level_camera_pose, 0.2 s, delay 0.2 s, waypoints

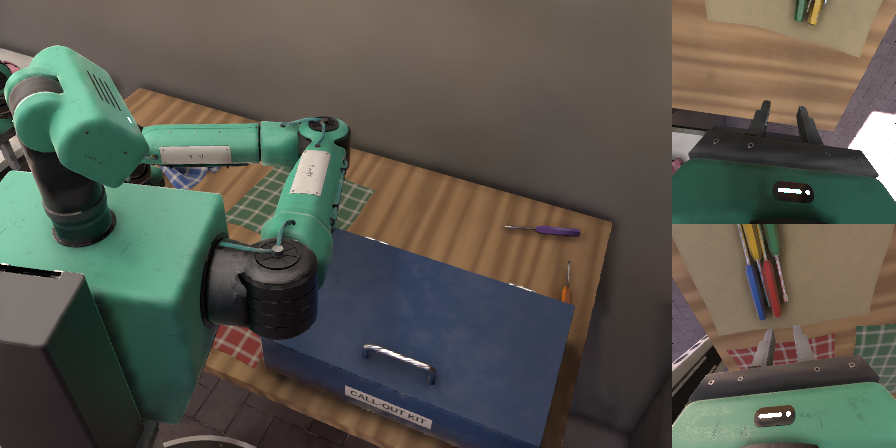R -391 941 978, 0 100 1, 42 -1 91, 28. L -681 878 1123, 0 100 0, -42 0 -91, 40. Base. Camera 1041, 0 69 72, 100 -1 0
R402735495500600501542499591028 L330719531500600500458500409040 B500500500

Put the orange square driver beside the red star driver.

R413732496500600501541499591030
